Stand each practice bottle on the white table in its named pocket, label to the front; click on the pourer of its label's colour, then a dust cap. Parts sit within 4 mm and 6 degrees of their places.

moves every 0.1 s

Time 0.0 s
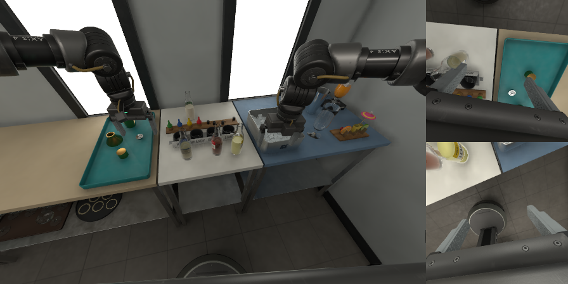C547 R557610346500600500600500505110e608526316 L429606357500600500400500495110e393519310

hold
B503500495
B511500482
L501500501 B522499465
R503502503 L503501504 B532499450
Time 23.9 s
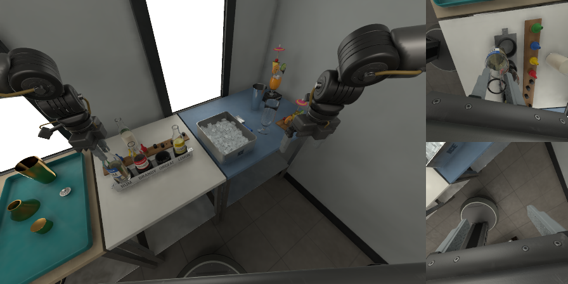C547 R571600332500600500599500514110e621513301 L402611336500600499470501595029e366524291

L484498516500446501500e500504502
L486498514500452500500e503496502
L489498511500462500500e504494502
L494498506501477500500e502496500
hold
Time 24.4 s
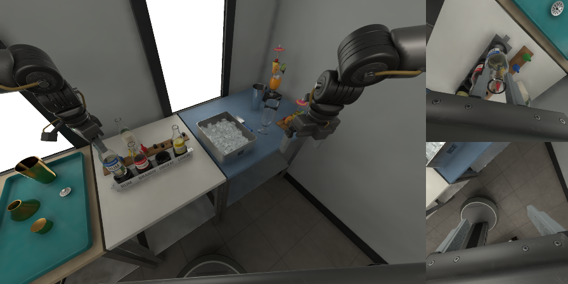C547 R571601332500600500599500514110e621513301 L396611342500600500414501551029e367524292

hold
hold
hold
hold
L500507500
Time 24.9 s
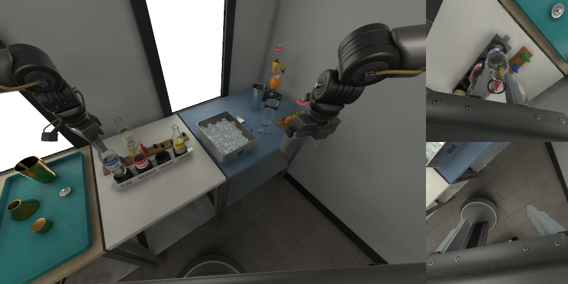C547 R571600332500600500599500514110e621513301 L396611342500600500413500550029e367523292

L500517499
L500525499
L500527499
L500522500
L500517499
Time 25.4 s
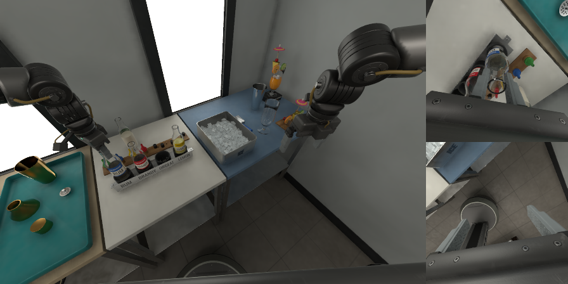C547 R571600332500600500599500514110e621513301 L396622342500600500413500550029e366530294

L501512499
L501510499
L501506499
hold
hold
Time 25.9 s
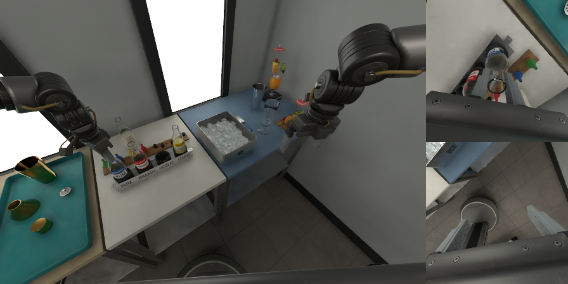C547 R571600333500600500599500514110e621513301 L396626342500600501413500550029e366533295

L500501500
hold
L500499500500500500500
hold
hold
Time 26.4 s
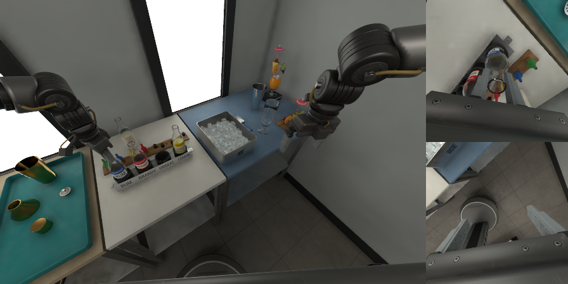C547 R571600332500600500599500514110e621513301 L396626342500600501413500550029e366533295

hold
hold
hold
hold
hold
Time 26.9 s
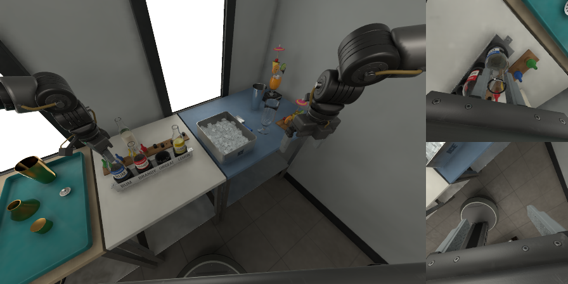C547 R571600332500600500599500514110e621513301 L396626342500600500413500550029e366533295

L500501500500500500519
L500501500499500500521
L500495500
L500486500499500500520
L500473500
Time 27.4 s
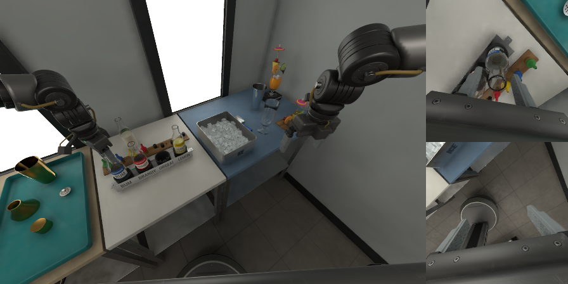C547 R571600332500600500599500514110e621513301 L396625342500600499414500550056e366532295

L500465499
L500466499
L500475500
L500488500
L500496500500500500503
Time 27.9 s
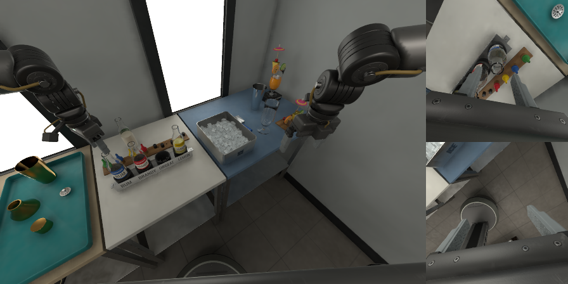C547 R571600333500600500599500514110e621513301 L396611342500600500413500550056e366525292

L500500500
hold
hold
hold
hold
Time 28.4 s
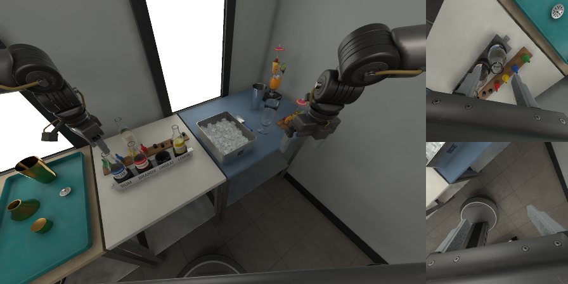C547 R571600333500600500599500514110e621513301 L396611342500600500413500550059e366525292

B501500499
B510500493
B525500483
B540499478
B548500478
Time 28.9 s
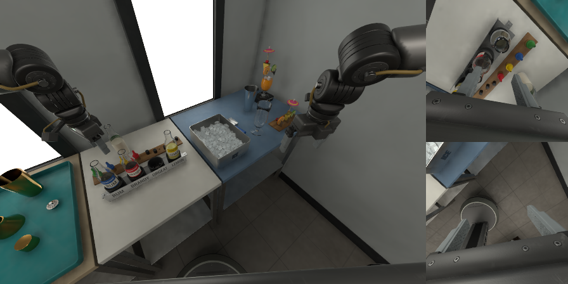C547 R571600333500600501599500514110e621513303 L396610343500600500414500550059e366525294

R501503506 B548500478
L499501501 B539501481
R499497495 B524501489
L500496492
hold
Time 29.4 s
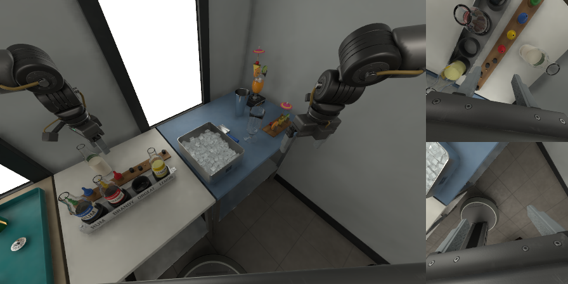C548 R571601331500600499599500514110e621513298 L396612341500600498414501550059e366525288

R499497493
hold
R501503505
hold
hold
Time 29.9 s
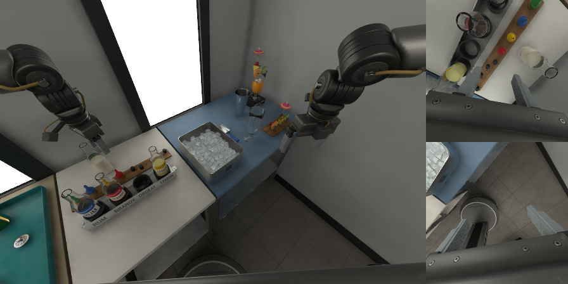C548 R571601332500600499599500514110e621513300 L396611342500600499414501550059e366525291

hold
hold
hold
hold
L493501505500507500500 B500500500
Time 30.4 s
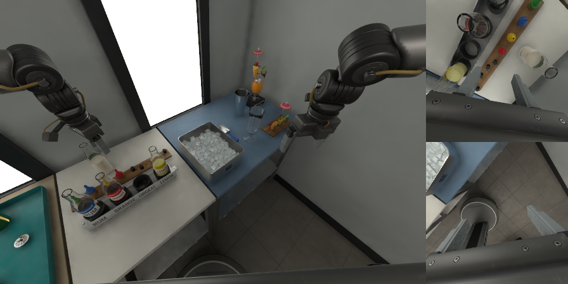C547 R571600333500600500599500514110e621513301 L396611343500600500413500550059e366525292

L483501508500515500500
L468502515500528500500
L457504521500539500500
L450505525500545500500e507499507
L450505526501545500500
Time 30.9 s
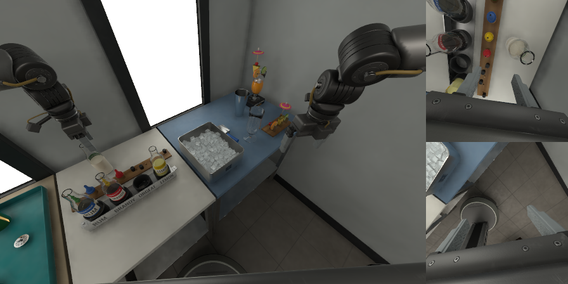C547 R571600333500600500599500514110e621513301 L380613350501600499448501585059e367526294

L461502521501536501500
L473501514501526501500e506507509
L487500507501514501500
hold
L499500500
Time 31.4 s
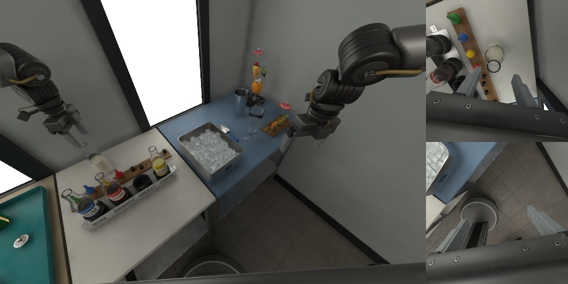C547 R571600332500600500599500514110e621513301 L368613357500600500484500599059e370527297

hold
hold
L499507497
L497516494
L496526493
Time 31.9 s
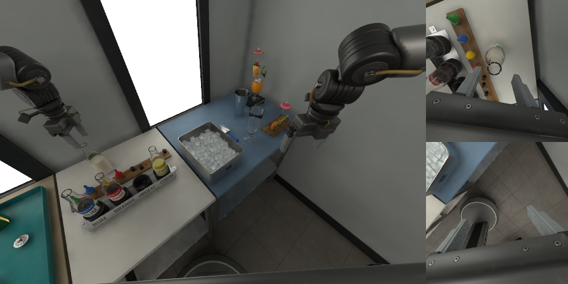C547 R571600332500600500599500514110e621513301 L368615356500600500484500599059e368529296

L497529496e493522501
L499527499
L500520500
L500511500500500500500
hold
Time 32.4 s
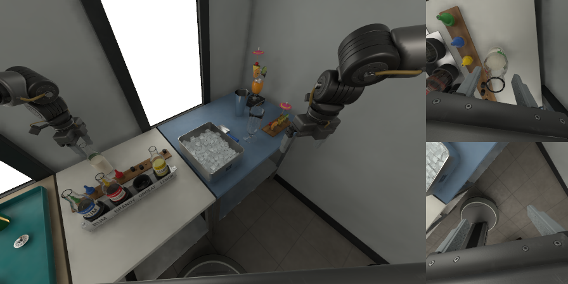C547 R571600332500600500599500514110e621513301 L367627355500600500484500599059e367537297

L501500500
L500499500500500500460
L500500500500500500460
L500500500500500500460
L501500500500500500460
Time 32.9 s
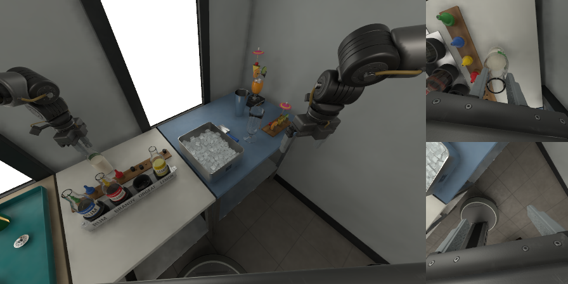C547 R571600332500600500599500514110e621513301 L367627355500600500484500599030e367537297

hold
hold
hold
hold
L500491500
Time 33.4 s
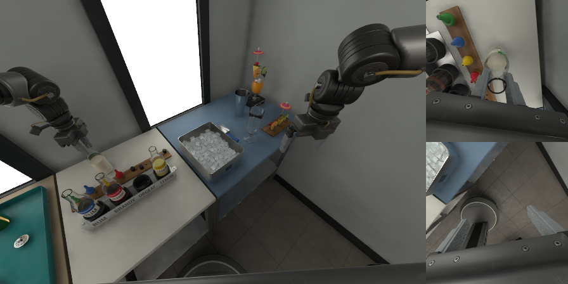C547 R571600332500600500599500514110e621513301 L367627355499600500484500599030e367537297

L500481500
L500464500
L501451499500501500500
L504444499500505500500
L508450498500511500500
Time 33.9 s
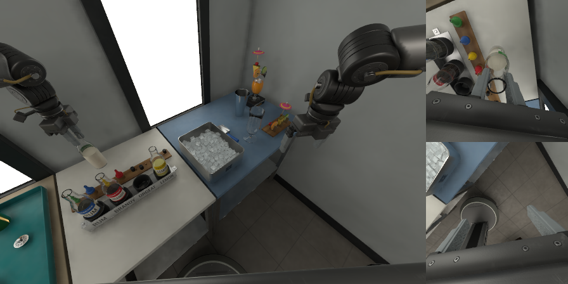C547 R571600332500600500599500514110e621513301 L367611355500600500486500599030e368528295

L516466495500526500500
L523482492500540500500e501481491
L529493490500550499500e500485492
L532497489500553499500e501487494
L533498489500555499500e502488495
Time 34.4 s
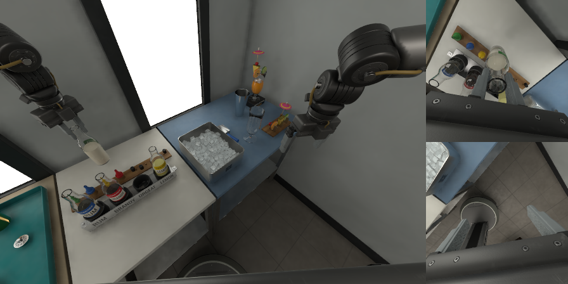C547 R571600332500600500599500514110e621513301 L379602351500600500550500587030e369519292

L533498488500555500500e504488497
L533498488500555500500e505489498
L533498489500555500500e507489500
L532498488500555500500e508489501
L532498488500555500500e506493502
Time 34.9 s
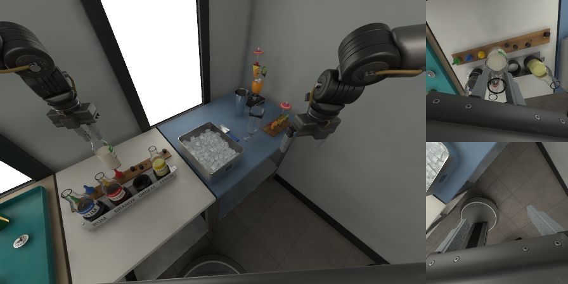C547 R571600332500600500599500514110e621513301 L395601345500600500599500511030e371513291

L532499487500556499500e504498503
L532500487500556499500
L532504487500556500500
L532508486500555500500e507503509
L532513485499555500500e506508511
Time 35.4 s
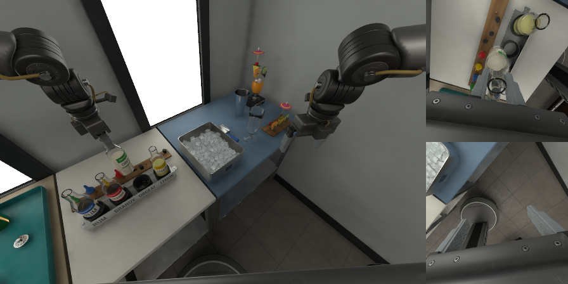C547 R571600332500600500599500514110e621513301 L409603340500600501573501432030e374512293

L530516485499553500500e508507512
L524516487499544500500e508504510
L517512491500532499500e507503508
L509507494500518499500e504502504
hold
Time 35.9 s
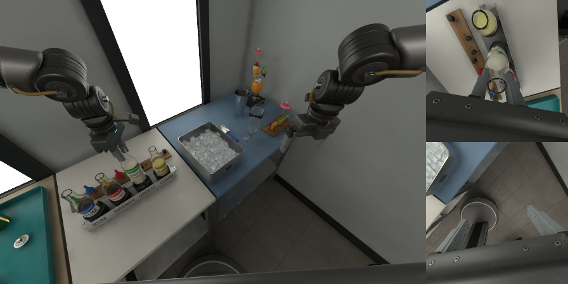C547 R571600332500600500599500514110e621513301 L420610334500600500509500400030e377515298

L500499499
hold
hold
L501505499
L501513499e499514506
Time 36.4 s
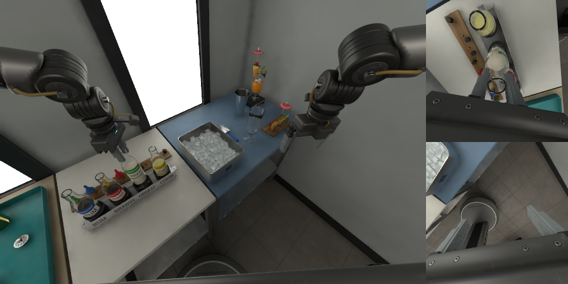C547 R571600332500600500599500514110e621513301 L421611334500600500506500400030e377516298

L500523499e496525509
L500528499
L499526499
L500520500
L500514500
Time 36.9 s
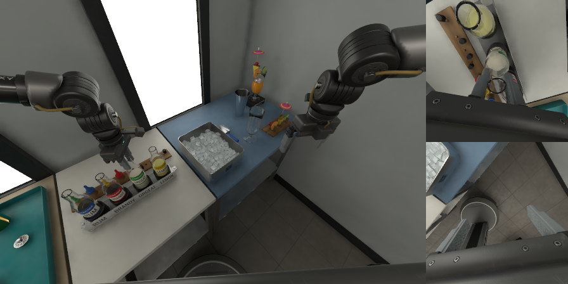C547 R571600332500600500599500514110e621513301 L421623333501600500506500400030e376526302

L501511499
hold
L500501500
hold
hold
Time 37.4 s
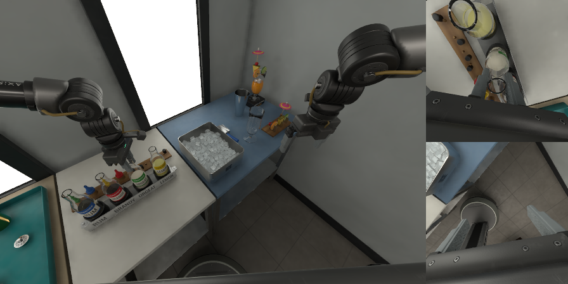C547 R571600332500600500599500514110e621513301 L421626333500600500507500400030e376528303

hold
L500501500500500501518
L500500500
L500491500
L500479500
